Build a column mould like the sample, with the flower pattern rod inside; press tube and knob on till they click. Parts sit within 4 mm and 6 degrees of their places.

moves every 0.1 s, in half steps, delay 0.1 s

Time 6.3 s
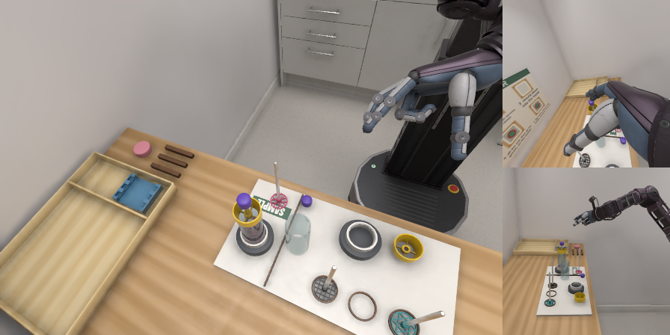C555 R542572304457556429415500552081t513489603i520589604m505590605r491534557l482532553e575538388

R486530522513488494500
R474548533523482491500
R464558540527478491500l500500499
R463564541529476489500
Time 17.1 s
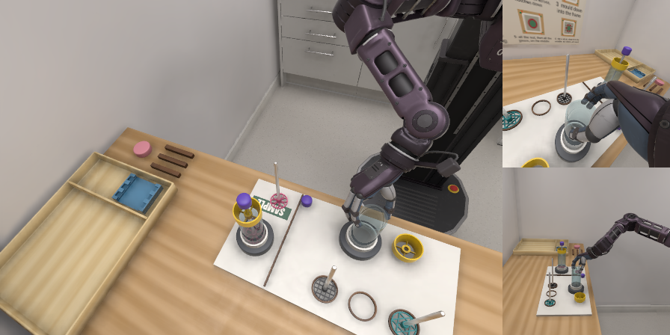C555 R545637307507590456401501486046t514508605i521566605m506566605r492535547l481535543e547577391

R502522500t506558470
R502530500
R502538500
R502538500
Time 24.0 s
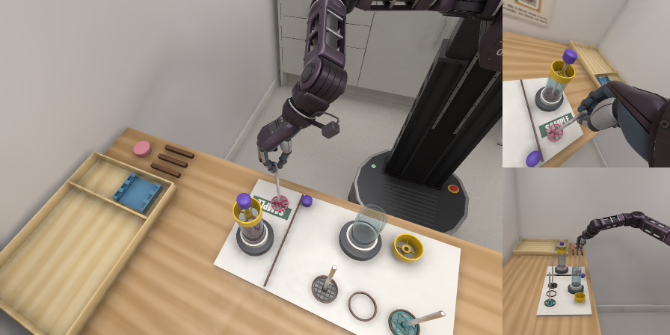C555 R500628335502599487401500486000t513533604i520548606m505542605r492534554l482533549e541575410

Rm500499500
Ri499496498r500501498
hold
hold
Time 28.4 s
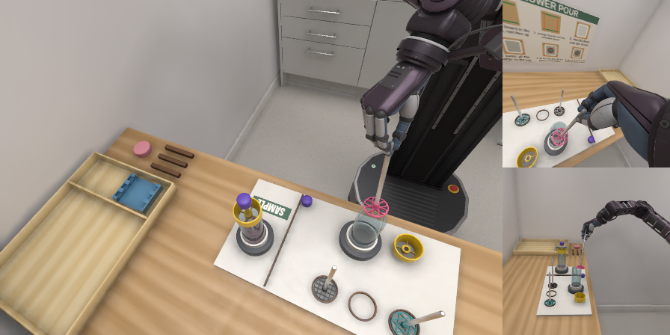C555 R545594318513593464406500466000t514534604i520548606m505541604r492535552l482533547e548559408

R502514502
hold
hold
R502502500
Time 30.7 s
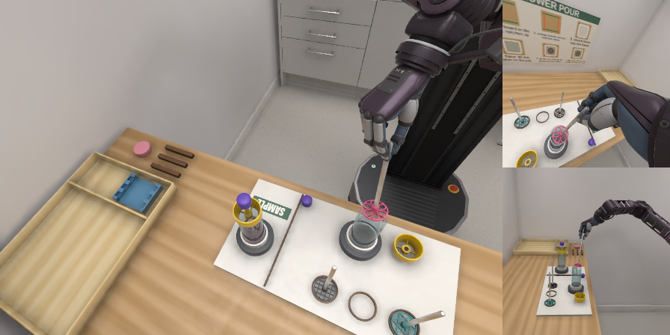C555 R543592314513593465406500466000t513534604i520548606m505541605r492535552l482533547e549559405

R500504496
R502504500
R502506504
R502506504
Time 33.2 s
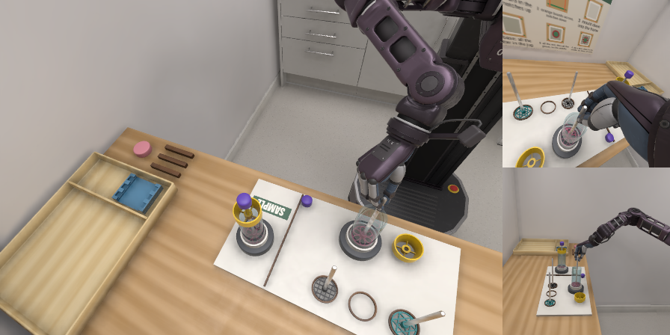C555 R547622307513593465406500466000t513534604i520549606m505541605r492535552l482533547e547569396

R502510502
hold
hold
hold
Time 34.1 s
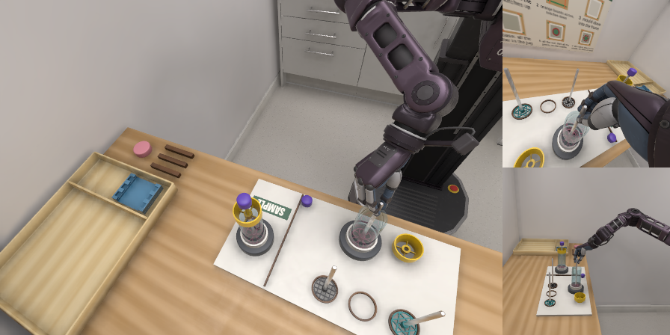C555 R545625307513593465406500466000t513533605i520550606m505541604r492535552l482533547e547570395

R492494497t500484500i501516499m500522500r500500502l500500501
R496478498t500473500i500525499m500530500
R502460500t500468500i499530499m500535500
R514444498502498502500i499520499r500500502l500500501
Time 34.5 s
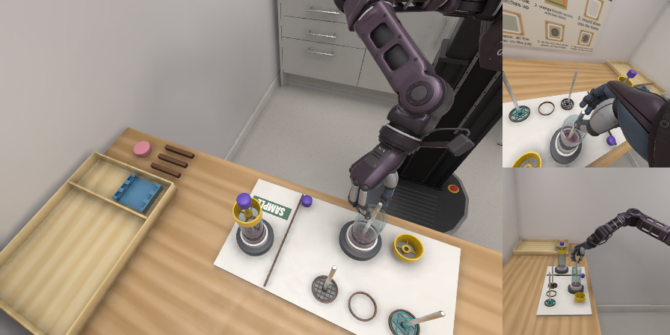C555 R544623306513593465406500466030t513519605i521564606m505560605r492534553l482533548e547570395

R528438497504498504500l500500501
R549446492506496503500
R567468490506496503500r500499501l501500501
R577502489506494503500
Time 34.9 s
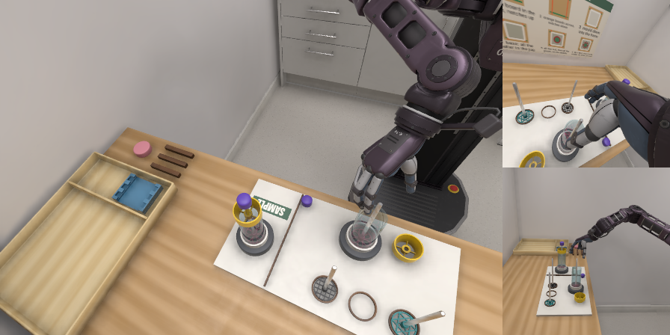C555 R548613306512594468406500465075t513496605i520583605m505583605r492534555l482533549e550564394

R577532489506494503500
R567566490508494503500
R555592491510494503500e518522452
R539608493510494503500
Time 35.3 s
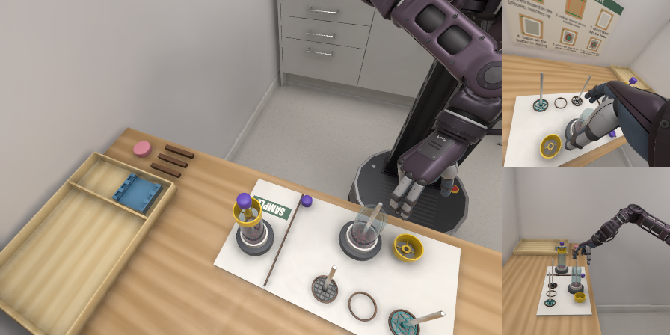C555 R564620303511596474408499461076t513495605i520583605m505583605r492534555l482533550e555565384

R528612495508494503500
R516608498506494503500
R508598499506496503500
R504580500
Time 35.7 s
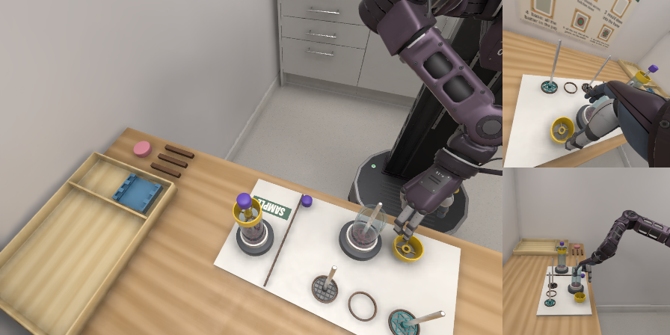C555 R568640302510597479410500457076t513495605i520583605m505583605r492534555l482533550e556572378

R502556500
R502530502
hold
hold
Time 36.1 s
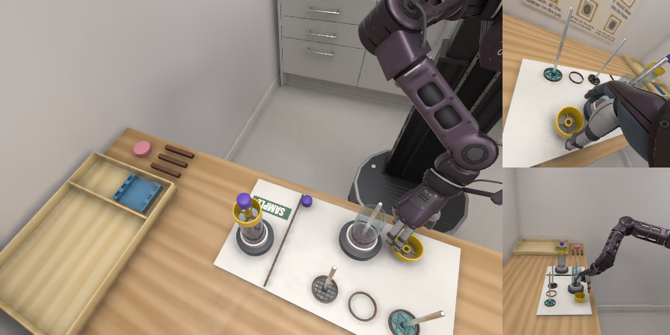C555 R568652302509598481410500457076t513495605i520583605m505583605r492534555l482533550e557579375

hold
R504510498
R505524493500498500500
R507536491
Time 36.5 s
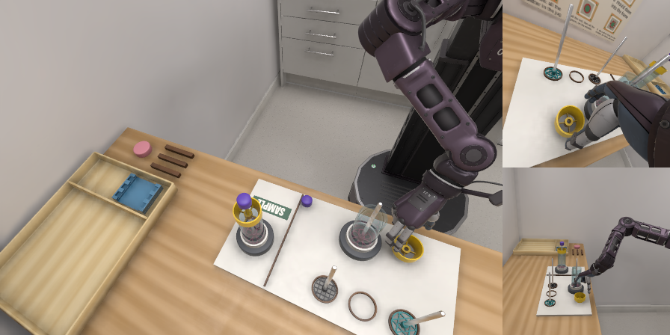C555 R568654302509598481410500457076t513495605i520583605m505583605r492534555l482533550e557580375

R507536493
R505532495
R505526495
R504518498
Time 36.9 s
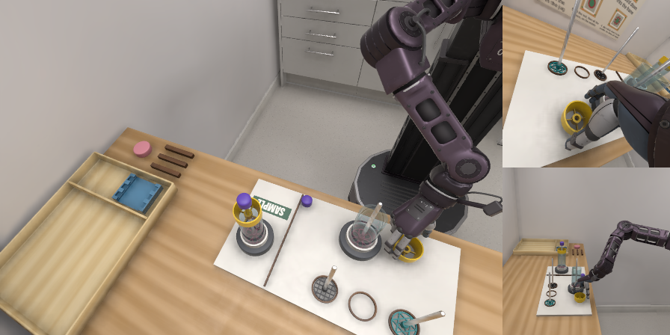C555 R569661300510598481410500456076t513495605i520583605m505583605r492534555l482533550e559585372

R504512498
hold
hold
hold
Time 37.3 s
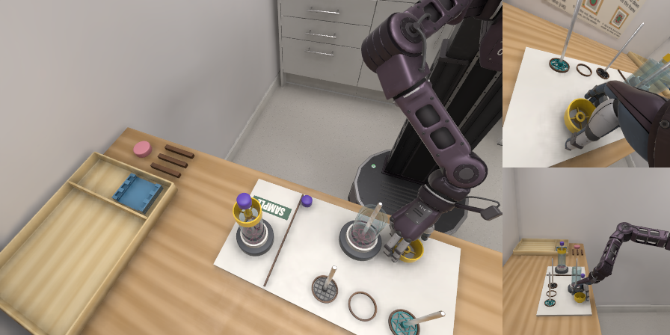C555 R569663300509598481410500456076t513495605i520583605m505583605r492534555l482533550e559587371

R502498502t500504500i500494500m500495500
hold
Rt500504500i500494500
Rt499504500i500494500m500495500
Rt499504500i500494500m500495500
Ri500494500m500495500
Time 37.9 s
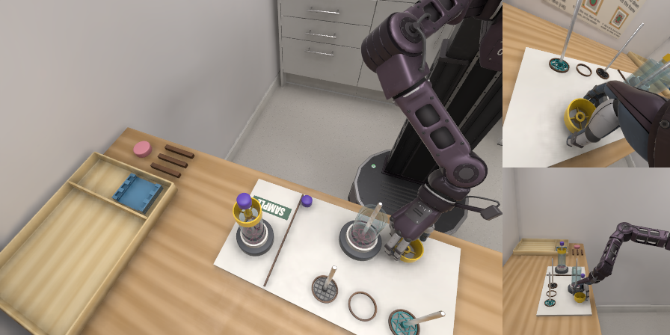C555 R569663300509598481410500456065t513500605i520576605m505578605r492534555l482533550e559587371

Rt500503500i500494500m500495500
Rt500503500i500494500m500495500
Rt500499500i500499500m500495500
Rm500495500
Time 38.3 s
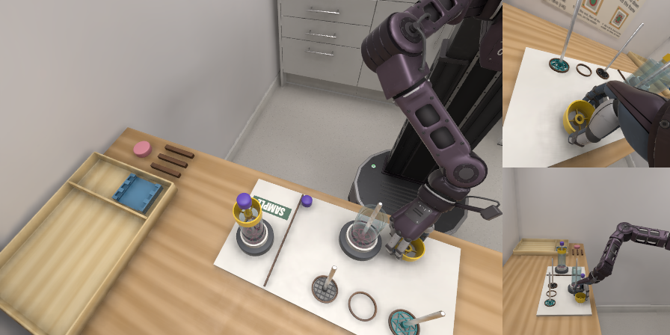C555 R569663300509598481410500456055t512503605i520570605m505571605r492534555l482533550e559587371

Ri500501500m500495500
Rt501507500i500496500m500498499
Rt501516500i499493500m500496499r500500498l500500498
Rt501522499i499490499m500493498
Rt501519499r500500497
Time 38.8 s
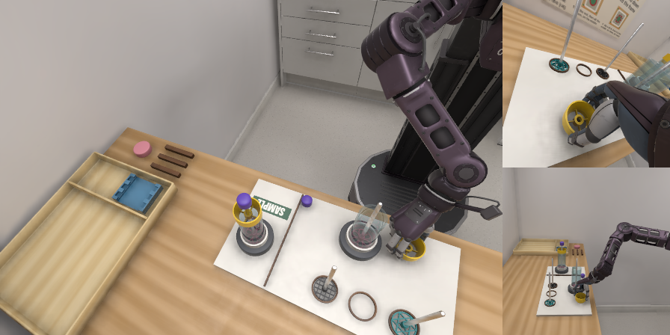C555 R569663300509598481410500456054t513503605i520569605m505569605r492534555l482533550e559587371

Rt501519499i499489499m500491498l500500498
Rr500500498
Rr500500498l501500498
Rr500500498l501501498
hold
R502486500t500519499r499500498l500500498
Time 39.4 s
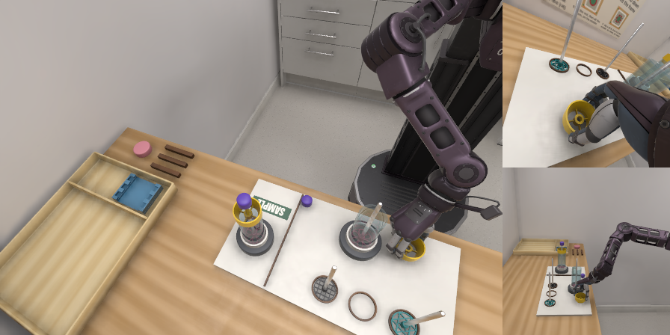C555 R569663300509598481410500456052t512504605i520569605m505569605r492533551l483533545e559587371

R502466500e500474504
R502438502
R502416502500498500500t501519499r500501498l500501499
R498398502500496500500
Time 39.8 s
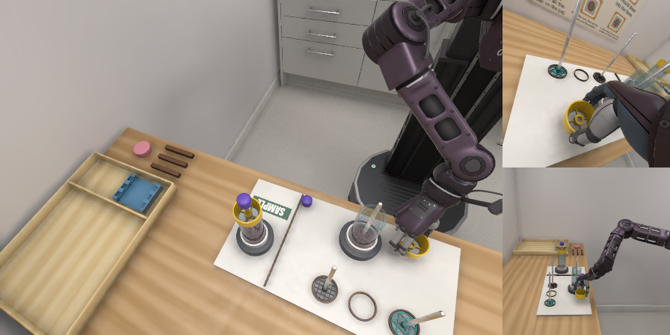C555 R569655300510598481410500456052t512504605i520569605m505569605r492533549l482533544e559582372

R496390502500496500500
R491386505500494500500
R485386506
R475388509500494500500e495444541
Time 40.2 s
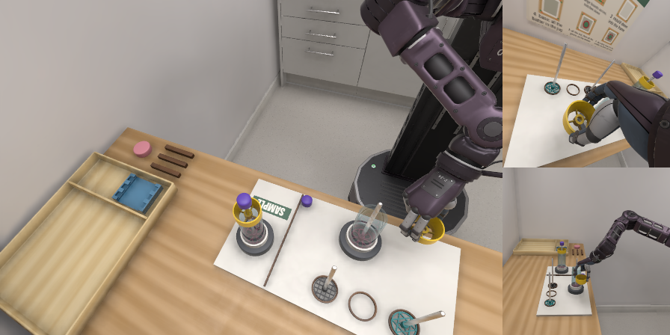C555 R568633301510598481412500453052t512504605i520569605m505569605r492534548l482534543e557571378

R467392510e495452541
R455400515500494502500
R442414519
R434438520500496500500
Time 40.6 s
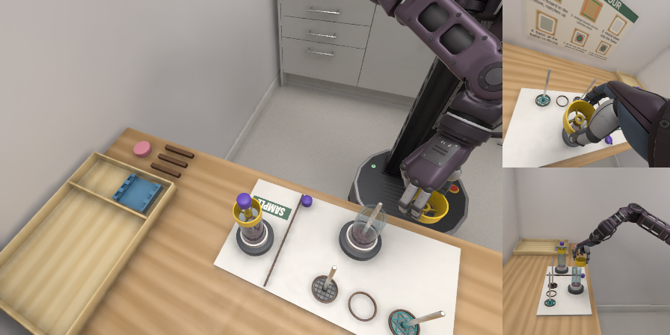C555 R560613303510598482414500449052t512504605i520569605m505569605r492534548l482534543e555562387

R434468520500496500500
R445498515500496500500
R465520510
R483524506
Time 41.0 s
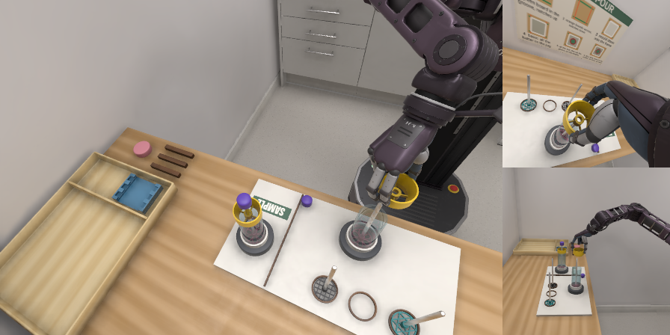C555 R547608306511598482415500447052t512504605i520569605m505569605r492534548l482534543e552562394

R496514502
hold
hold
hold
Rt503519499i499490499r500501499l500501499
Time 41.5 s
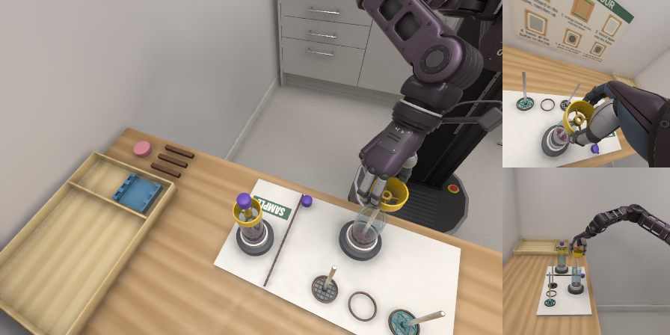C555 R546611307511598482415500447052t512504605i520569605m505569605r492534548l482534543e550564395

hold
hold
R502502498
R500506496
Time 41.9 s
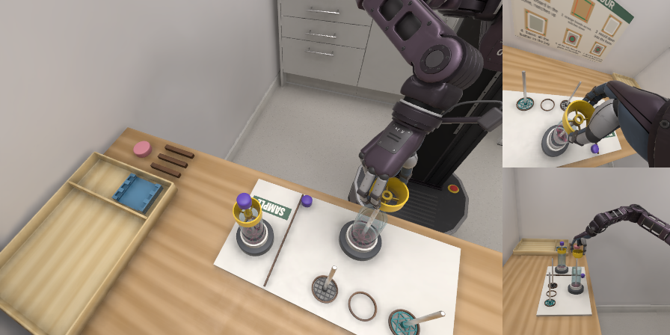C555 R546611306511598482415500447052t513504605i520569605m505568605r492535547l482535542e550564394

R498510496
R500512498t500519499m500492499r499501500
R502516500
R502522502
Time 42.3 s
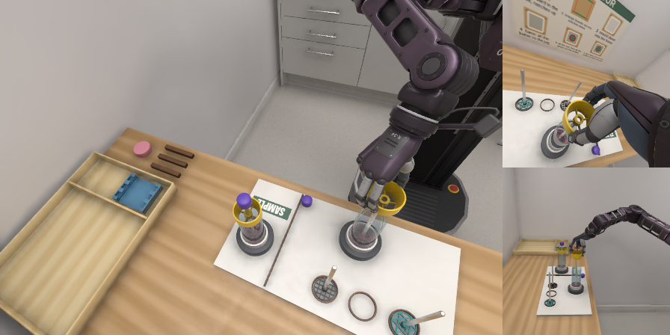C555 R545614306511598482415500447052t513504605i520569605m505569605r491536547l482535542e550565394

R502530502
R502538502
R502544502
R502544502e496514496
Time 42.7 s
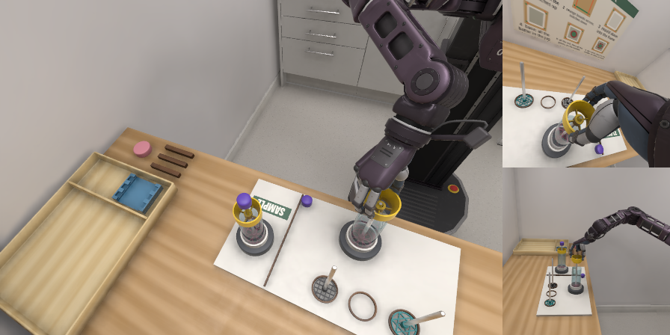C555 R545620306511598482415500447052t512504605i520569605m505569605r491536547l482535542e549567393

R502538502e498510496
R504530502
R504524502
R502518500
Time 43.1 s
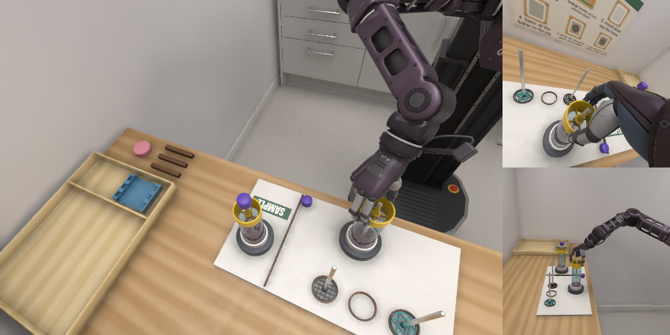C555 R545627306511598482415500447052t512504605i520569605m505569605r491536547l482535542e549570392

R502516500
R502514500
R504508502
hold
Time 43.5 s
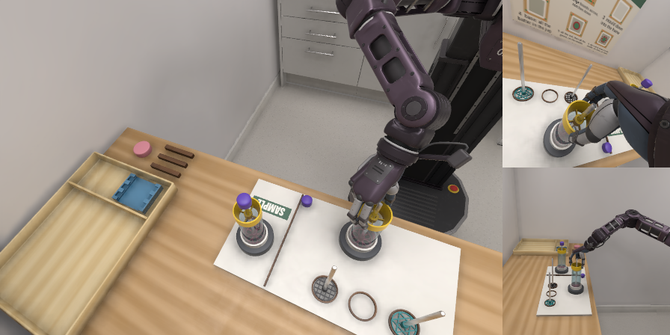C555 R545631306511598482415500447052t512504605i520569605m505569605r491536547l482535542e548572392

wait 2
R502500502500502500500t500510500i500495500m500496500
R502498502500506500500t500501500i500500501m500499500
R502498502500508500500t500498500i500502500m500502500
R502496500500510500500t500496500i500504500m500504500
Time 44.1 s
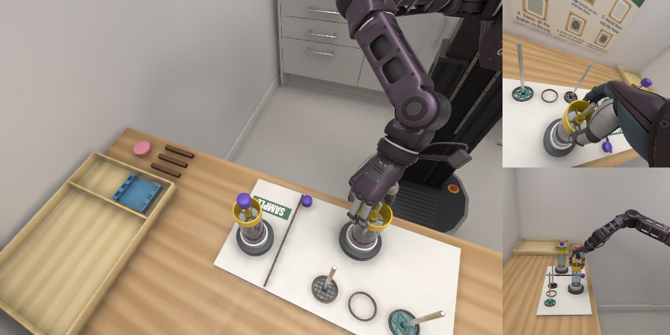C555 R545631306511598482414500449054t512503605i520570606m505569606r491536547l482535542e548571392

R502482500t500490499i500514499m500515499r500500501l500499501
R502468502t500487498i500515499m500518499r501497503l500498504
R497464510498502500500t500491499i499511500m500514500r500498505l500499503
R489476523496506500500t500497500i500506500m500506500r500499503l501498503
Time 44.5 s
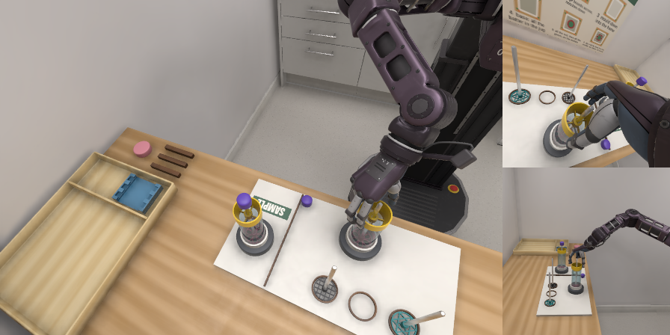C555 R545628306510598481412500453075t512494604i520581605m505582605r491535548l482534544e549570391

R474496539496510498500r500500502l501499503
R462512555494512499500r500501503l501499503
R452528568492514497500r500501503l500500503
R447538577490518497500r500501503e465544583
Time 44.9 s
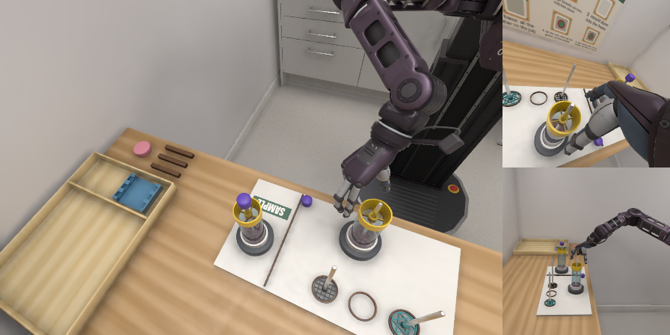C555 R540626313510597478409499458081t512491604i520586605m505588605r492534552l482533548e546570399

R445546579490520497500r500500502
R447550577490520497500
R448558571489518495500
R451564564487518495500e488556568
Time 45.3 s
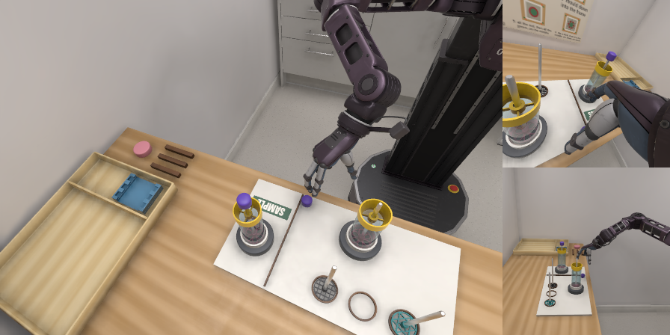C555 R528635327509595469405499470081t512491604i520586605m505588605r492534555l482533549e540579414

R456568554490518497500
R464568538492516499500
R480560516494512499500
R492548501494510499500
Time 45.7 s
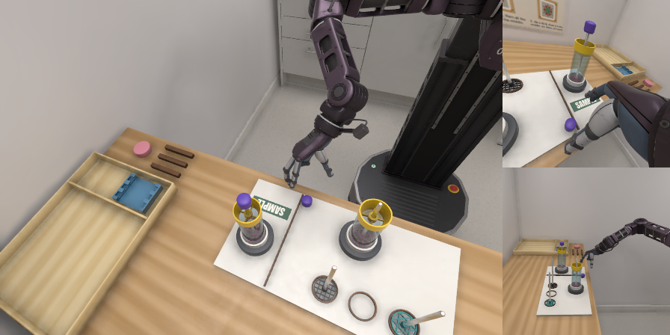C555 R518650338507592461402500482081t512491604i520586605m505588605r492534555l482533550e538589424

R500526496
hold
hold
hold
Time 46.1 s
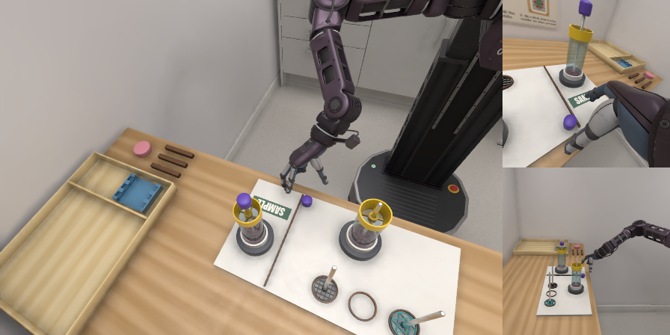C555 R517654338506591459401500485081t512491604i520586605m505588605r492534555l482533550e538591423

R504510496t500514501i500490500m500488500
R503524490
R504534485i500491499m500488500
R504534483t500508499i500492499m500488500
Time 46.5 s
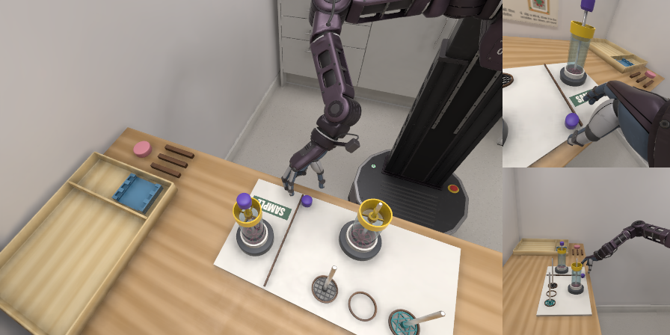C555 R517657337506591459401500485061t512503605i520576606m505577605r492534555l482533550e538591421

R504532485500502500500t500502500i500499500m500496500
R505526489t501506499i500496500m500496499r500500499
R503516494t500505500i500495500m500496500r500500501
R504510496t500504500i500495500
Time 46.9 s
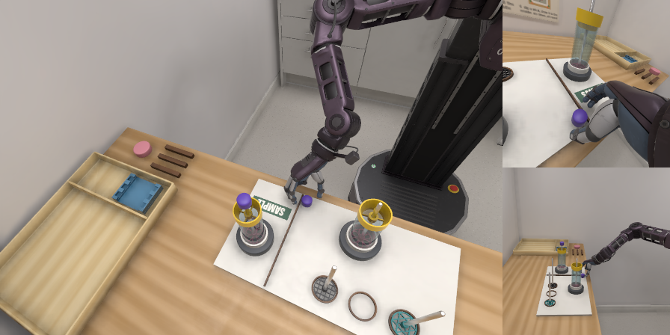C555 R518664334506591459401500486050t513509605i520572605m505570605r492534555l482533550e538594417

Rt500503500i500495500r500500501
Rt500504500i500498500m500498500r500500499
Rt500499500i500499500r500500499
Rt500504500i500498500m500497500
Rt500499500i500499500m501500500
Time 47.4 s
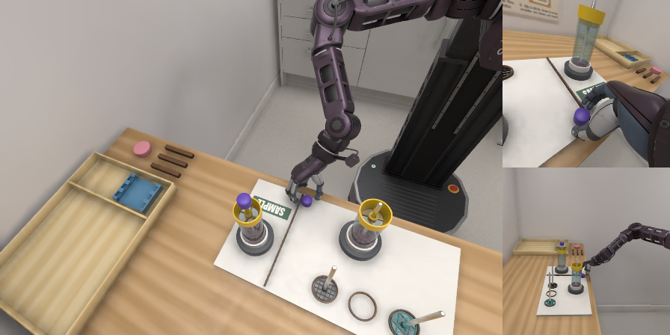C555 R518665333506591459401500486038t513514605i520566605m505565605r492534555l482533550e539595415

Rt500505500i500495500m500495500
Rt500504500i500495500m500495500
Ri500495500
Rt500504500i500495500m500495500
Rt500504500i500495500m500499500
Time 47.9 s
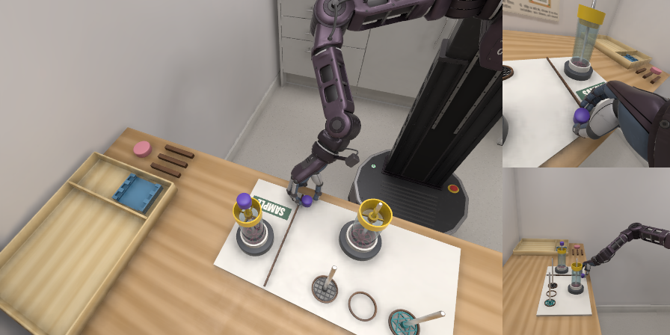C555 R518664334506591459401500486031t513518605i520561605m505561605r492534555l482533550e539595415

Rt500504500i500495500
Rt500504500i500495500
Rt500505500i500495500
Rt500501500i500499500m500499500
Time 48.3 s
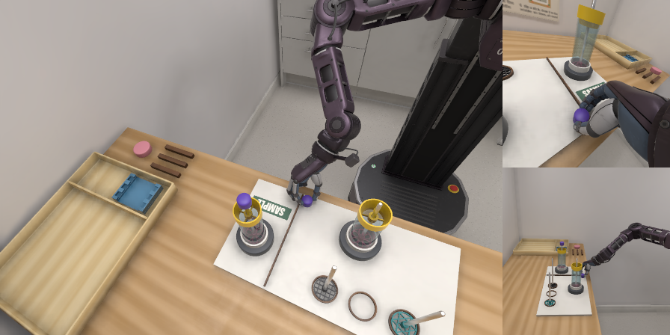C555 R518664334506591459401500486024t513521605i520556606m505560606r492534555l482533550e539595416

Rt500505499i499497499m500496499
Rt501509497i499495498m500494498r500500498l501500498
Rt501510497
Ri499493498m500494498r500500497
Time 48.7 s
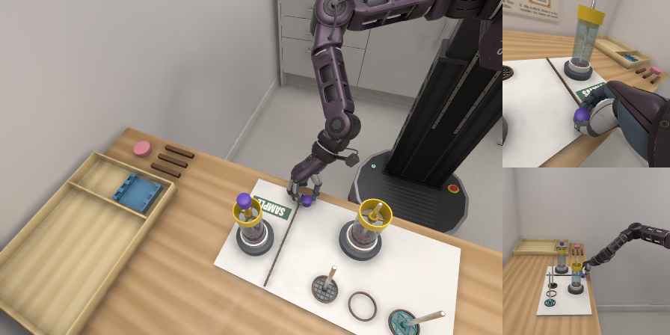C555 R518664334505591459401500486021t513524604i520556605m506558605r492534554l482533548e539595416

Rt501510498l500500498
Rt501511497i499492498r500500498
Rt502512497i499492498r500500498l500500498
Rt502513496m499496499r500500498l501501498
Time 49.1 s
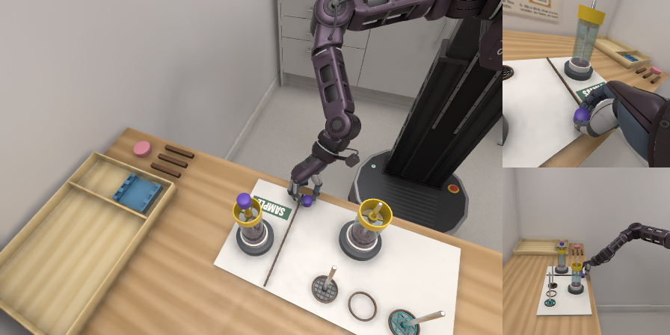C555 R518664333506591459401500486020t512523604i520555605m506557604r492534552l482533546e539595415

R502496500
R502478500500498500500r500500498l500501498
R504456498
R511430491500498500500e501466508
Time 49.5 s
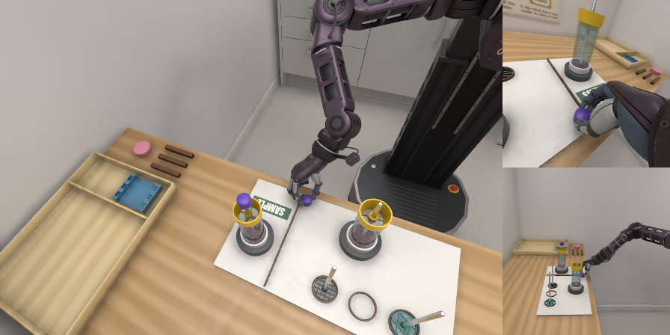C555 R518661333506591459401500485020t513524604i520556605m505557605r492534549l482534544e538593417

R520414484500496500500t502512497i499491497r500501498l500501499
R527402475
R535400470500496500500
R540402465502494500500
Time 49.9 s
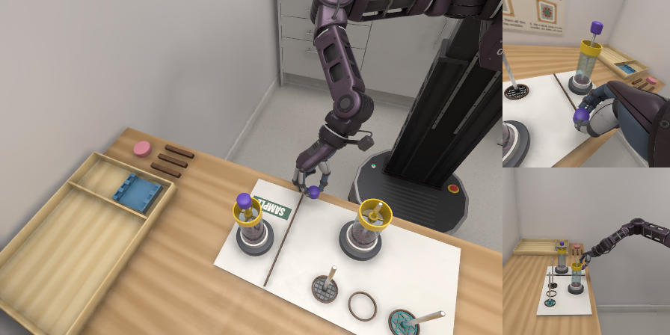C555 R522645330507591459401500484019t513524604i521555605m505556604r492535548l482535543e539587417

R544404461502494500500r499501499
R547408456500494500500
R551410454500494500500e515452460
R553412451500494500500
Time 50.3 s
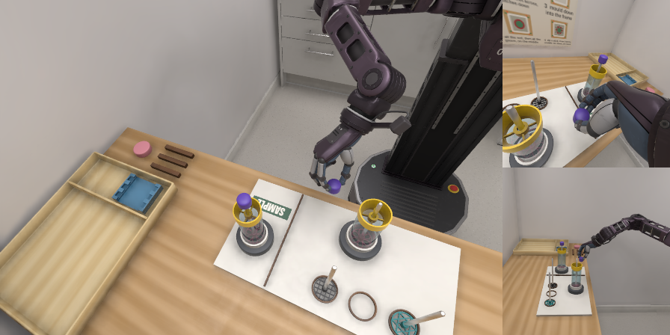C555 R530627322509591460402500480019t513524604i521555605m505556604r491536547l482535543e540580412

R553416451
R553428451500496500500
R549442456500496500500e525460457
R540466465500496500500e522466467
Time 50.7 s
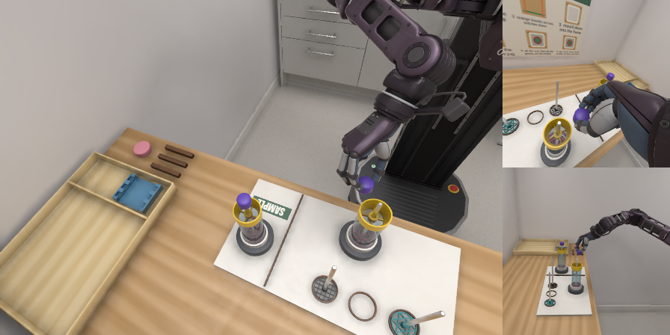C555 R541610311510591461403500476019t513524604i521555605m505556604r491536547l482535543e546569401

R529486476e518476478
R517500488
hold
hold
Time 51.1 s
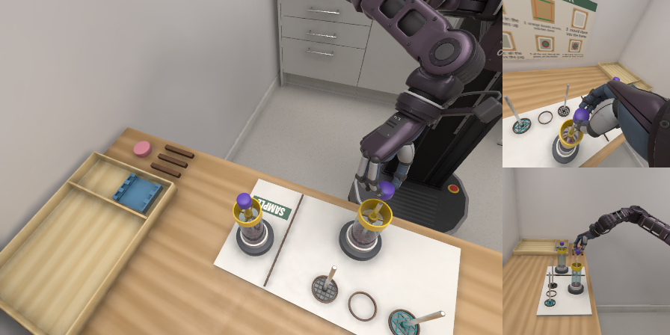C555 R545609308510591460403500476019t513524604i521555605m505556604r491536547l482535543e548566398

hold
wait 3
R504506498i498491498m501497500r500501500
R505514495
R505520493
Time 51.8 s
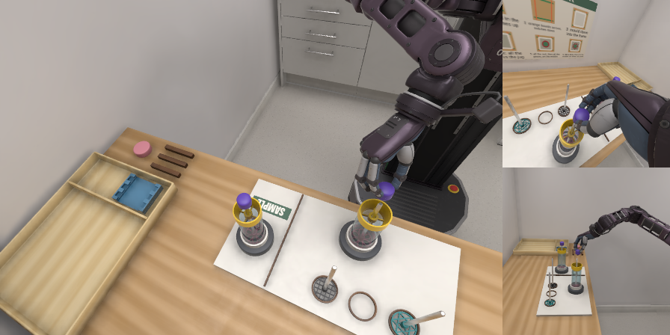C555 R545609308510591460403500476019t513524604i521555605m505556605r491536547l482535543e548566398

R505520495
R504518498
R504514500
R502510500
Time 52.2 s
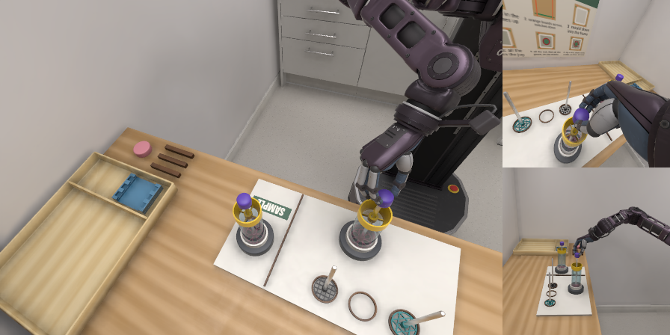C555 R546613307510591461403500476020t513524604i520555606m506557605r491536547l482535543e548568396

R502510502
R502512502
R502512502
hold
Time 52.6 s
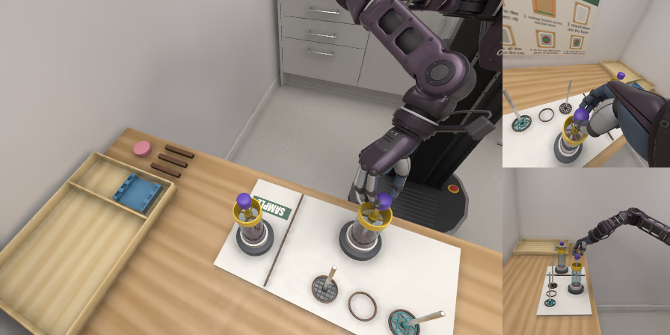C555 R546616307510591460403500476020t513524604i520555606m506557605r491536547l482535543e548569396

hold
hold
R504502500t503518494i498488496m500494498
R504504500t505534483i497479491m499485494r500499501l500500501
R504506500t509547466i496470484m498477487
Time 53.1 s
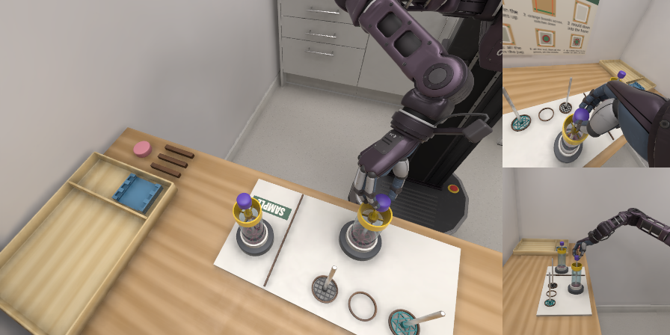C555 R546617307510591460403500476019t513524604i520555606m506556605r491536547l482535543e548570395

R502506502t509548464i495469483m498476487
R502510502t509548464i494468483m498474486r500501499
R502516502l500500499
R502524500
